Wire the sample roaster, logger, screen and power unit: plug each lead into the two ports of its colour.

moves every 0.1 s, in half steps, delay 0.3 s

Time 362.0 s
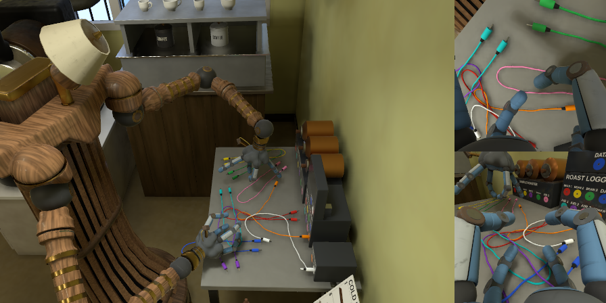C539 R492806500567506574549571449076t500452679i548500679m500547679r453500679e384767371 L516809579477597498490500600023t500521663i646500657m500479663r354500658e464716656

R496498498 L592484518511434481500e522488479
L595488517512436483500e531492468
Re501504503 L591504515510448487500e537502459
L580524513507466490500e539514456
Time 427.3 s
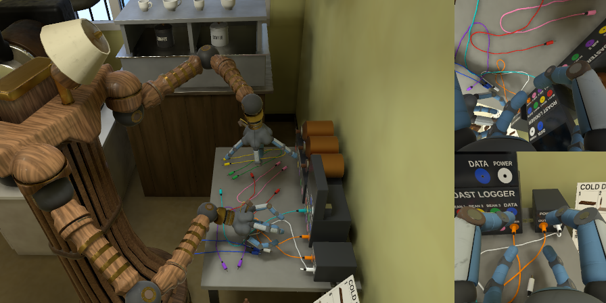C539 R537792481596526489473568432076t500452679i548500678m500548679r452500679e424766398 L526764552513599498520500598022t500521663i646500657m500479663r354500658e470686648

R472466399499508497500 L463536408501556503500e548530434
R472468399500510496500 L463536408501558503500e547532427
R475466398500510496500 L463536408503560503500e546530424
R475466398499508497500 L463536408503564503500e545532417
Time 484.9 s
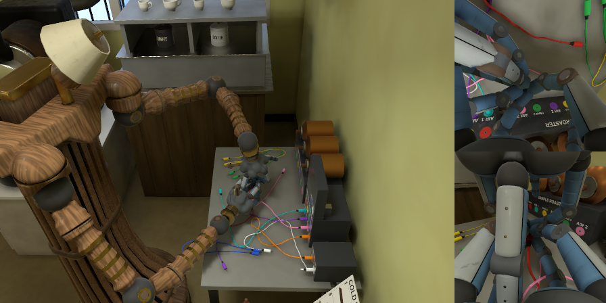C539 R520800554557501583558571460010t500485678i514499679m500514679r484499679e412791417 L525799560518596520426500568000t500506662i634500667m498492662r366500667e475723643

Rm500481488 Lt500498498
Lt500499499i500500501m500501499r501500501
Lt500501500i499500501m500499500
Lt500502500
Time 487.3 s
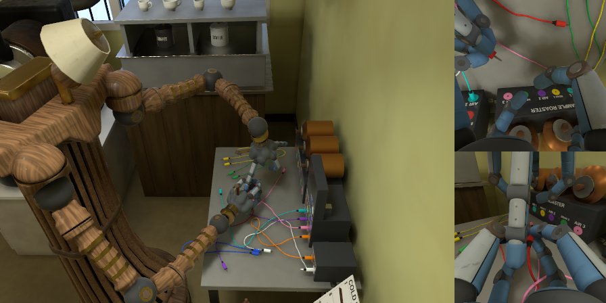C539 R522799553559502580556571457008t500486677i513500678m500514678r484500678e414789415 L536787573518596520426500568023t500521663i650499654m500479663r354500658e472716648

R540478458491544516500 L463476515492502508500i498502502e480502522
R548476455490552518500 L436526522489500510500i499500501e462534538
R557480455489558519500 L425558528486500513500e450550546
R565488456489560519500e559470571 L423570528485500515500
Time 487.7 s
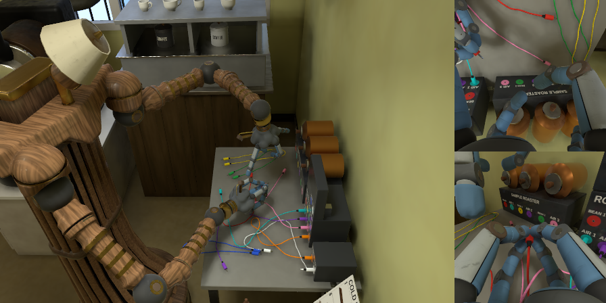C539 R530796545577510563537573442008t500486677i513500678m500514678r484500678e426774409 L536772575516597517426500567023t500521662i646500657m500479663r354500658e470707651

R567504466491560520500e555482594 L426572525485500515500
R566520478492556518500 L431568523486500512500
R548524490492544514500 L445554516490500509500
R528518497494530508500 L463534510
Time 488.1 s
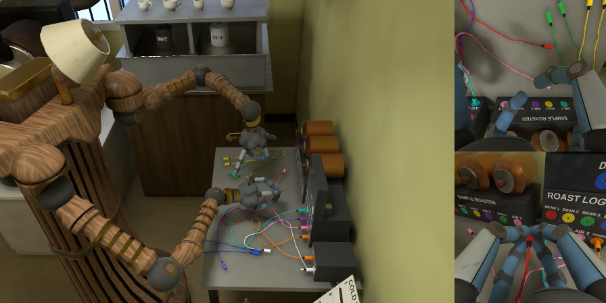C539 R544794534593526525499571429008t500486677i513500678m500514678r484500678e438764418 L520785581506600506426500567023t500521662i646500658m500479663r354500658e458716661

R512508498498516504500t500513492r521501487 L479514504
R501502498 L492502499499500502500
L497498497
hold
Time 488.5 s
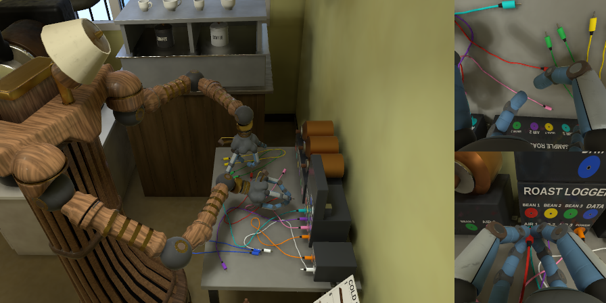C539 R553800531593536497473566430008t500486677i513500678m500514678r484500678e446762437 L510796584501600500426501567023t500521662i646500658m500479663r354500658e448726668

hold
hold
hold
R500496500 L497498501
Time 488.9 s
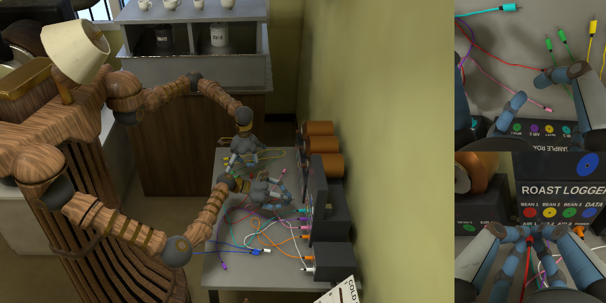C539 R554800531593536496472566430008t500487677i513500678m500514678r484500678e446763438 L510796584500600500426500567023t500521662i646500658m500479663r354500658e447727668

hold
hold
hold
R504496500i478501485m499483490r521502487
R514496497501498498500
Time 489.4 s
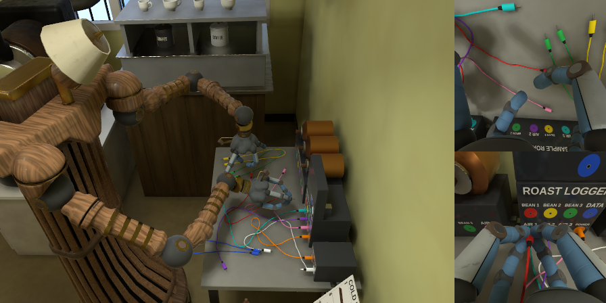C539 R554800531593536496472566430008t500487677i513500678m500514678r484500678e446763439 L510796585500600500426500567023t500521662i646500658m500479663r354500658e447727668

R527496494500496496500
R534498491500496496500
R533500495501496498500
R526502496501496498500
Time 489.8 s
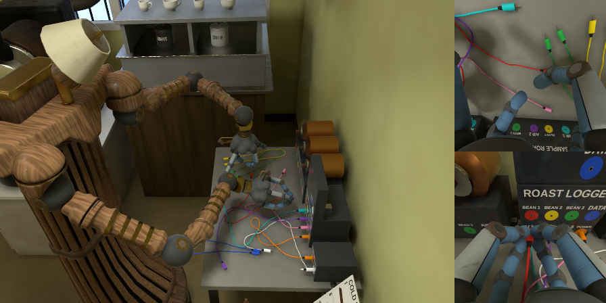C539 R556799531594535497473566430008t500487677i513500678m500514678r484500678e447762439 L510796585500600500426500567023t500521662i646500658m500479663r354500658e447727668

R517504496
R510508498
R508508497
R507506499
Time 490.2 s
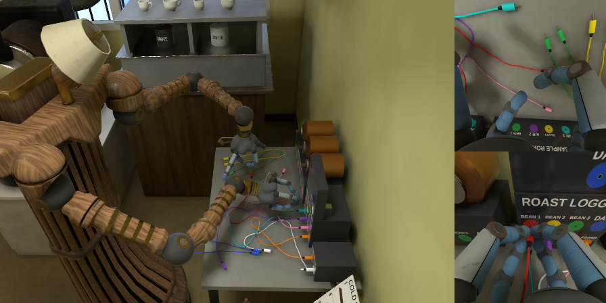C539 R564800531594533500476567429008t500487677i513500678m500514678r484500678e448761440 L510796585500600500426500567023t500521662i646500658m500479663r354500658e447727668

R505504498
R503502499
R501500498
R503500497
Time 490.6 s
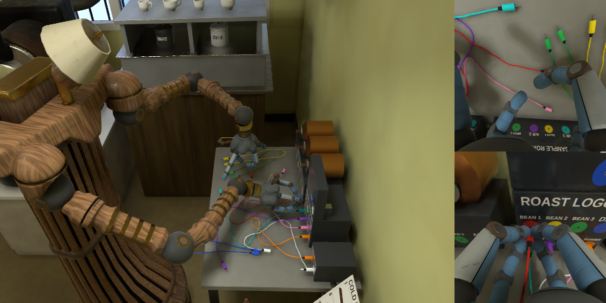C539 R566802531594533500476567429008t500487677i513500678m500514678r484500678e448761441 L510796585500600500426500567023t500521662i646500658m500479663r354500658e447727668

R507502499
R507502499
hold
hold
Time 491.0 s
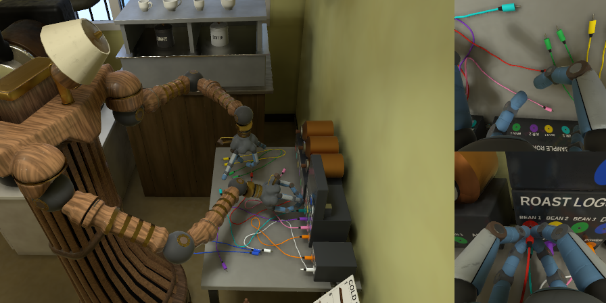C539 R567803530594533500477567429008t500487677i512501678m500515678r484501678e448761441 L509796585500600500426500567023t500521662i646500658m500479663r354500658e447727668

hold
R506500496i478501486
R509500495t500521485i465501474m499468478r535501475
R511502496t500532474i452501454m499453459r549501456
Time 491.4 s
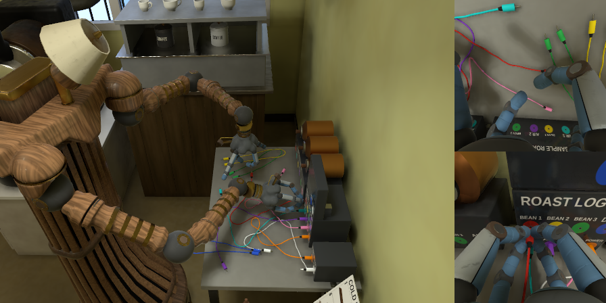C539 R567803531594533500477567429008t500487677i512501678m500515678r484501678e448761442 L509796585500600500426500567023t500521662i646500658m500479663r354500658e447727668

R510502498t500534471i450501449m499451454r551500451
R512502497t500533472i450500450
R517502496t500532473
R521502496t500532474i451499451r551500451
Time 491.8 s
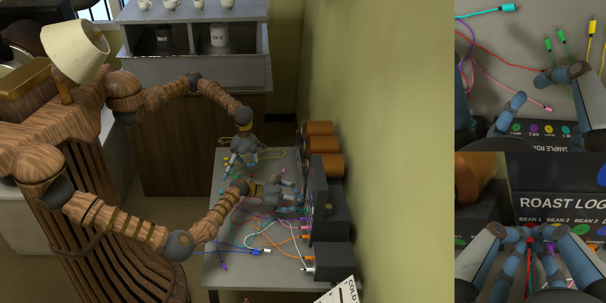C539 R568803530594533500477567429006t500489676i512502677m500514678r485501678e448761442 L510796585500600500426500567023t500521662i646500658m500479663r354500658e447727668

R524504495i451498452m501450451r551499451
R519504495
R520504493
R522504494
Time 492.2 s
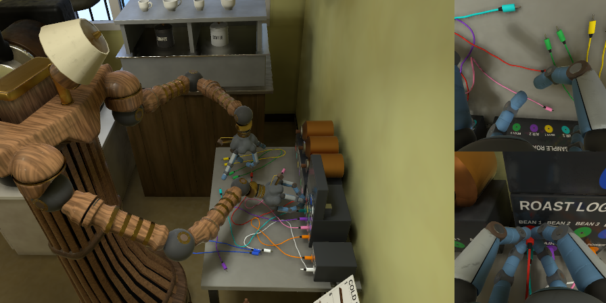C539 R570803530594533500477567429005t500489675i511502677m499515678r485502678e449760444 L509796585500600500426500567023t500521662i646500658m500479663r354500658e447727668

R519504495
R511502496
R500502496
R497502497
R494500498
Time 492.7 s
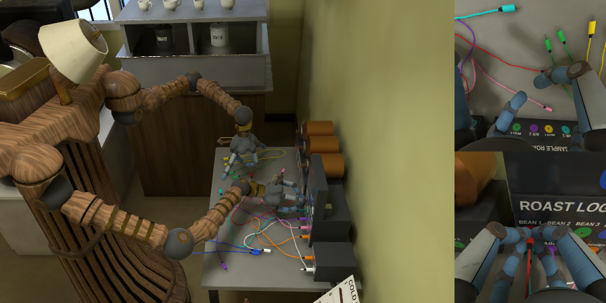C539 R570803530594533500477567429005t500489675i511502677m500515678r485501678e449760444 L509796585500600500426500567023t500521662i646500658m500479663r354500658e447727668

hold
hold
Rt500525481i460499466m500459466r542500466 L507504499499504502500
R499500497t500509495i484500491m500484491r516500491 L520516500496512505500
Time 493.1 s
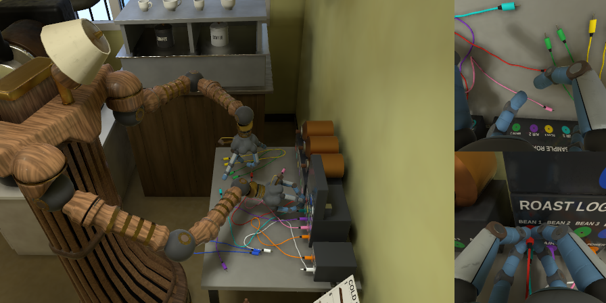C539 R570803530594533500477567430006t500489675i511501677m500514678r485501678e449760443 L510796585500600500426500567023t500521662i646500658m500479663r354500658e447727668

Rt500499500i500501500m500501500r499500500 L539534501489522510500
Rt500499500i501500500 L555546504487528516500
R501502498t500499499i501500499m500501499r499500499 L562554503486532518500
Rt500499499i501500499m500501499r499500499 L560552502488532519500e553520453
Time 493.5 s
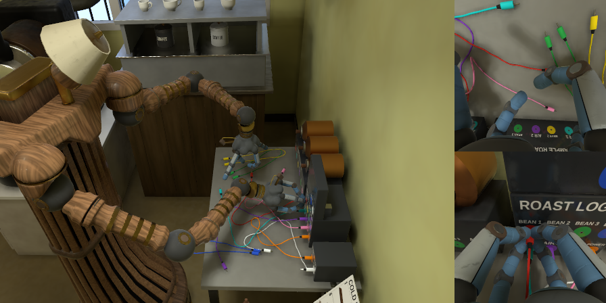C539 R569803530595533500477567429007t500488676i512501677m500515678r484501678e448760443 L512798585498600498429500571023t500521662i646500658m500479663r354500658e448728667

R494500498t500494500i507500500m500506500r495500500 L545538502492524514500
R488498497t500484502i516499500m500514500r487500500 L526520500495514507500
R478494499t500475502i524499500m500518500r483500500 L509506500499506502500
R470488500t500477502i522499501m500519501r481500501 L500498500501502498500
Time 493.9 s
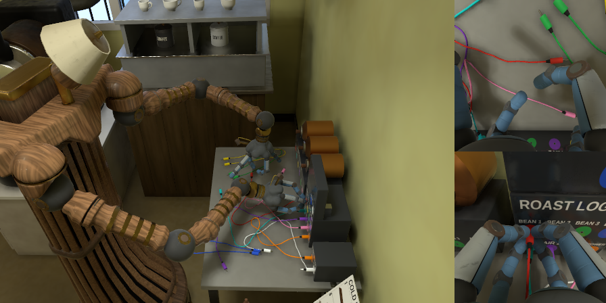C539 R570803530594533500477567429012t500485676i514501677m500517678r482501678e448760443 L524809585483598490447500585023t500521662i646500658m500479663r354500658e456734659

R460486502t500482501i519499502m500519501r481499501
R451482503i513500502m500514501r486499501
R438466502501496498500
R426454501502490496500
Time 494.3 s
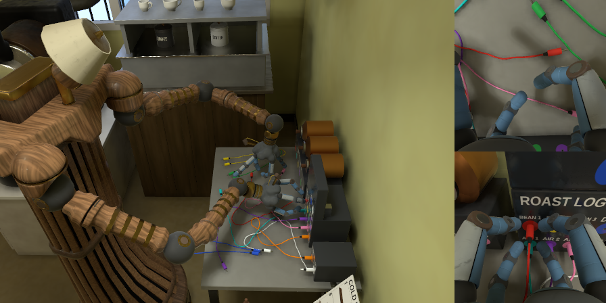C539 R566803530594533500476567429052t500462678i535500677m500533678r466501678e448761441 L528812586478597489454500589023t500521662i646500658m500479663r354500658e460735656

R413460499503480493500i501500500
R405476498505470489500
R399502498504462486500
R399522498506456485500
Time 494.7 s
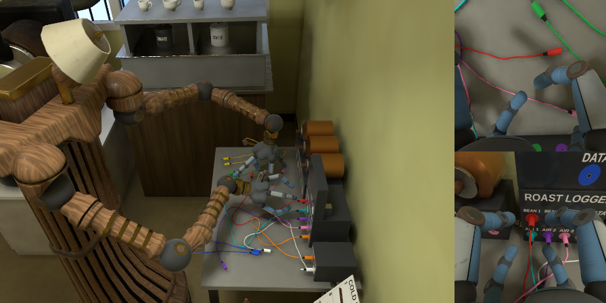C539 R553796531595532504480568429075t500452678i547500679m500547679r453500679e445762433 L528812586479597489454500589023t500521662i646500658m500479663r354500658e460735656

R398530499506452485500
R396530499506450485500e421526411
R396532499506452485500e411534423
R398532499506454485500e407540438
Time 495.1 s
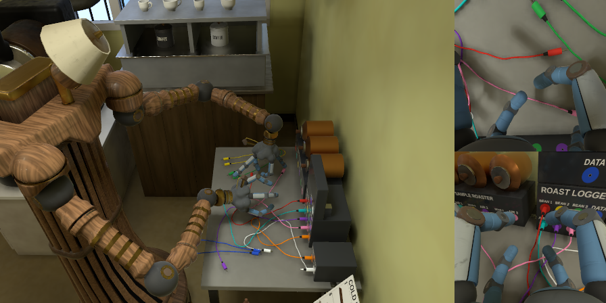C539 R532795532593523530505571430075t500452678i547500679m500547679r452500679e434766412 L528812585479597489454500589023t500521662i646500658m500479663r354500658e460735656

R400530500505460489500e407544453
R408530502504466491500e407552468
R431520503503476493500e426544485
R456514501502486496500e452530495
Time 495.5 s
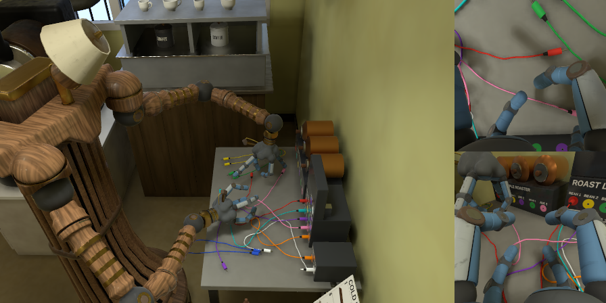C539 R510801532579511560536571440075t500452678i547500679m500547679r452500679e416772395 L528812586479597489453500589023t500521662i646500658m500479663r354500658e460735656

R478506499e477516499
R491502500
hold
hold
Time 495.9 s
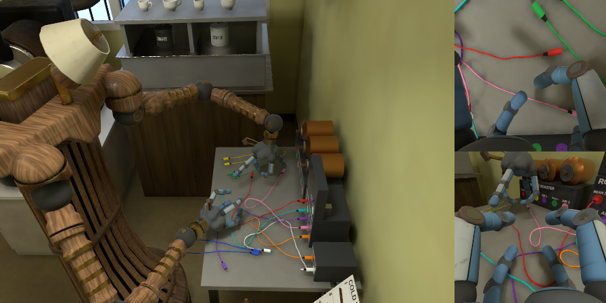C539 R494805533568506573549570449075t500452678i547500679m500547679r452500679e400781390 L528812586479597489453500589023t500521662i646500658m500479663r354500658e460735656

hold
hold
R497500497
hold
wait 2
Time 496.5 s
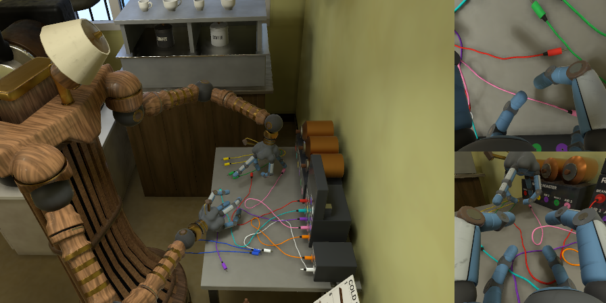C539 R494806533567506574549571449075t500452678i547500679m500547679r452500679e399782390 L528812586479597489454500589023t500521662i646500658m500479663r354500658e460735656

L500502500
L504508502500502500500
L508518506500504500500
L510526507500506500500
L507534505500508500500
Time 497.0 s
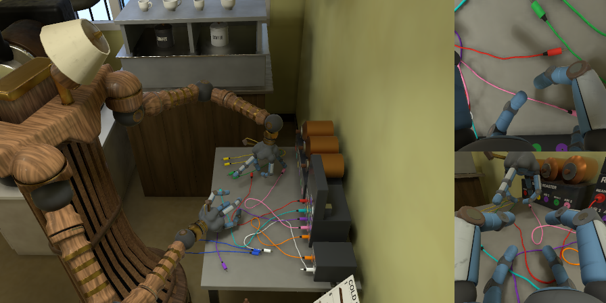C539 R494806533567506574549570449075t500452678i547500679m500547679r452500679e399782390 L528812586479597489453500589023t500521662i646500658m500479663r354500658e460735656

L498536504500508500500e507510490
L482526505501506498500e495508502
L468510508501506498500
L458500512
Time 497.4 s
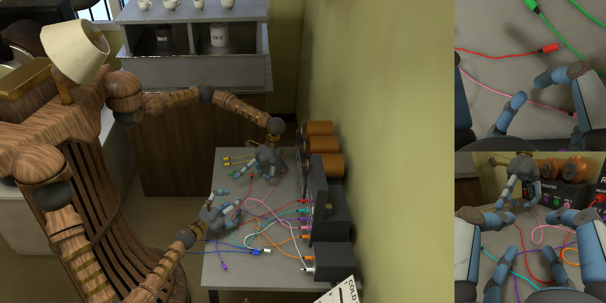C539 R494806533567506574549571449075t500452678i547500679m500547679r452500679e399782390 L531818587478597490458500591023t500521662i646500658m500479663r354500658e461738654

L456498511
L458498512
L460496511
L466488509
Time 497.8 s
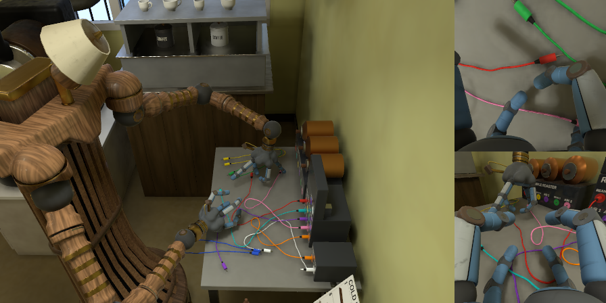C539 R494806533567506574550571449075t500452678i547500679m500547679r452500679e399782390 L525822589478597491462500592023t500521662i646500658m500479663r354500658e457739657

L473480506e488488512
L487468501e499480506
L498460499e508478501
L501458498
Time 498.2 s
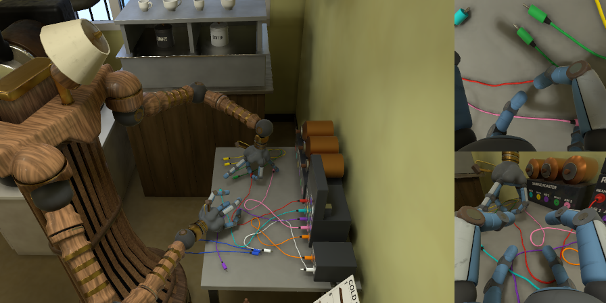C539 R494806533567506574550570449075t500452678i547500679m500547679r452500679e399782390 L517821592478597491461500592023t500521662i646500658m500479663r354500658e450740662

L498462499
L497472501
L498480499
hold
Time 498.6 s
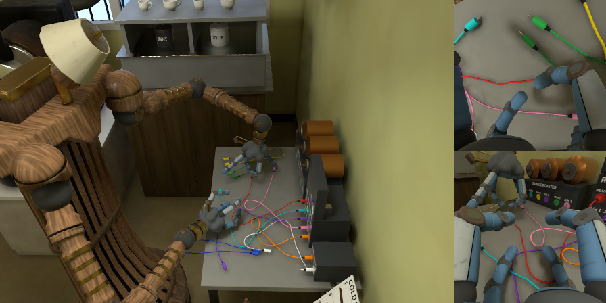C539 R494806533567506574549571449075t500452678i547500679m500547679r452500679e399782390 L516814592478597491461500592023t500521662i646500658m500479663r354500658e450735664

hold
hold
hold
R499496497 L508494506501496498500
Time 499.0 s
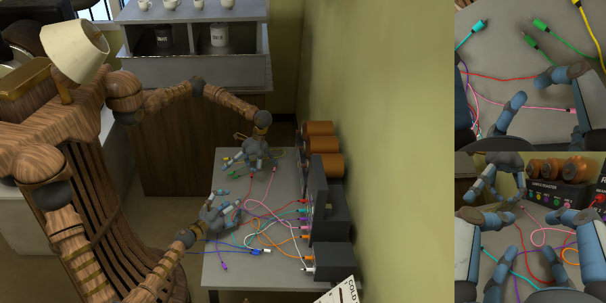C539 R494806533567506574550570449075t500452678i547500679m500547679r452500679e399782390 L516810592478597491461500592023t500521662i646500658m500479663r354500658e450734664

R499496497503500499500 L526492516502490496500
L550488530503480493500
L569484541507468490500e513484495
L582482546509458484500e516480494
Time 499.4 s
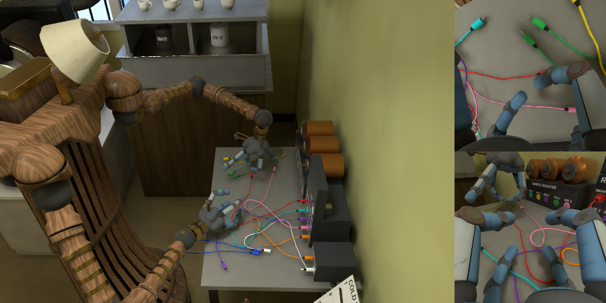C539 R494806533567506574550571449075t500452678i547500679m500547679r452500679e399782390 L518809593479597491459500591023t500521662i646500658m500479663r354500658e450733664

L588482549512454483500e519480491
L590482550513452484500
L588486549515454485500
L581506544512466488500
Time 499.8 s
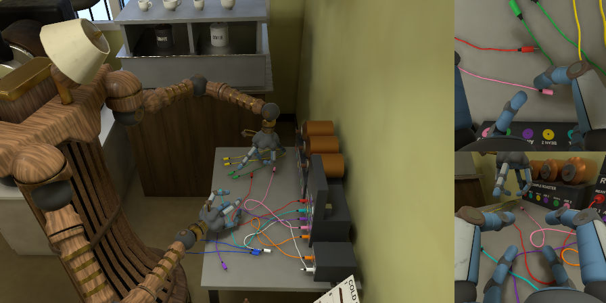C539 R494806533567505574550571450075t500452678i547500679m500547679r452500679e397783391 L534807602489599491437500578023t500521662i646500658m500479663r354500658e452731663

L571524537508478492500
L542534523506488496500
L514532508e510510487
L499518502502500496500
